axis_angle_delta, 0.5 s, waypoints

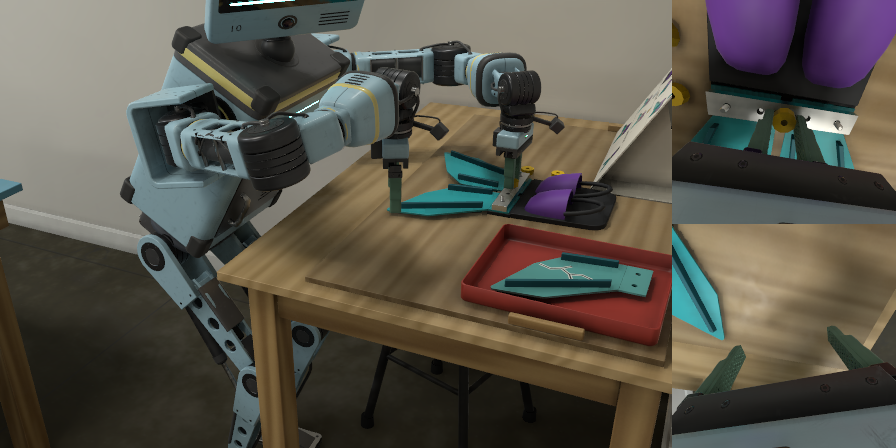R 439 -100 121, 0 0 -100, 43 -90 0, 110. L 587 206 55, 0 -1 -100, -4 -100 1, 28. Base. Camera 963 -1298 703, -43 79 -44, 88 47 -3

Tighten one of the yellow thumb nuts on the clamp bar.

right position: 0.1 0.0 0.0; rotation: -1.00 0.07 0.05 0.1; gripper: 10.9
left position: 0.1 0.1 -0.3; rotation: 0.01 -0.01 -1.00 12.5; gripper: 0.0
base: 0.0 0.0 0.0
